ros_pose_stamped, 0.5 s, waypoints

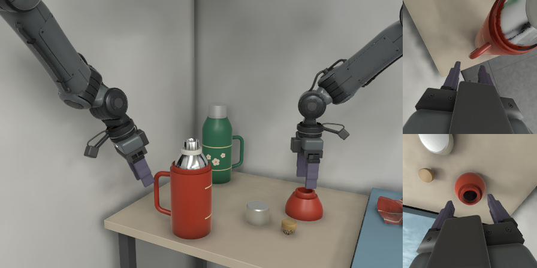R 282 -232 105, 0 0 -100, 99 10 0, 80. L 149 193 142, 22 -31 -93, -82 -58 0, 44. Base. Camera -706 -38 475, 96 10 -24, 10 -100 0
right_pose: {position: {x: 0.2819, y: -0.2322, z: 0.1050}, orientation: {x: -0.670, y: -0.743, z: -0.001, w: 0.002}}
right_gripper: {position: 0.0797}
left_pose: {position: {x: 0.1491, y: 0.1927, z: 0.1423}, orientation: {x: 0.872, y: -0.450, z: 0.171, w: 0.089}}
left_gripper: {position: 0.0438}
base: {forward: 0.0000, left: 0.0000, turn_left: 0.000}

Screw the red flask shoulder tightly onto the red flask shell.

right_pose: {position: {x: 0.2825, y: -0.2323, z: 0.0737}, orientation: {x: -0.670, y: -0.742, z: -0.001, w: -0.002}}
right_gripper: {position: 0.0727}
left_pose: {position: {x: 0.1671, y: 0.1670, z: 0.1033}, orientation: {x: 0.872, y: -0.450, z: 0.171, w: 0.089}}
left_gripper: {position: 0.0368}
base: {forward: 0.0000, left: -0.0001, turn_left: 0.000}
